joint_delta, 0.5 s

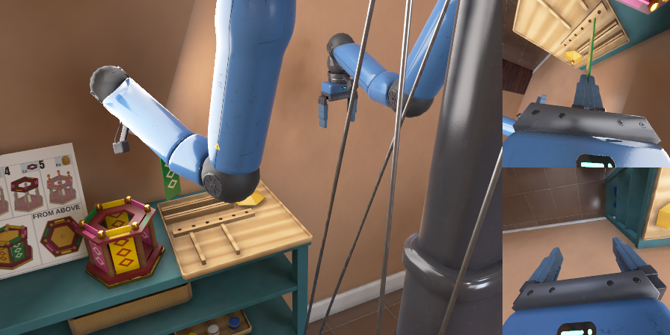R joints 6 21 88 0 -108 -6, 554 -264 1018, 0 0 -100, 0 100 0, 94. L joints 28 6 112 37 -109 -69, 486 287 1080, 33 -47 -82, 83 56 2, 2. Torso joints 838. Base. Camera -410 458 1450, 82 -36 -44, -42 -91 -5

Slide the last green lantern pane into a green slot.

L633470586498475582498 B500500500
